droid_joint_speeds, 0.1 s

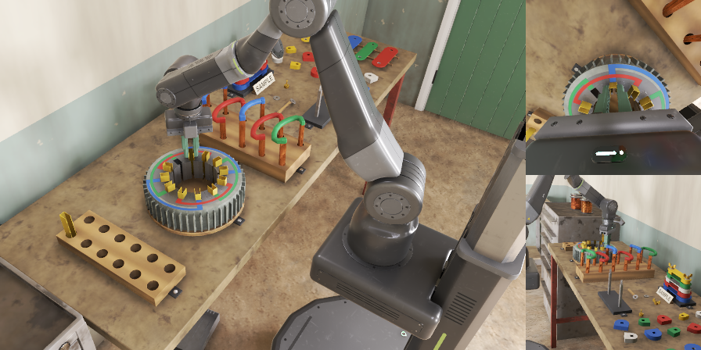R joints -14 40 84 0 55 59, 571 62 103, 0 0 -100, -70 -71 0, 13. Torso joints 431. Base. Camera -65 776 891, 37 -64 -67, -84 -54 5

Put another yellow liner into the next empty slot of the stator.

[0.00, 0.03, -0.01, 0.00, 0.00, 0.00, 0.78, 0.000, 0.000, 0.000, 0.00]
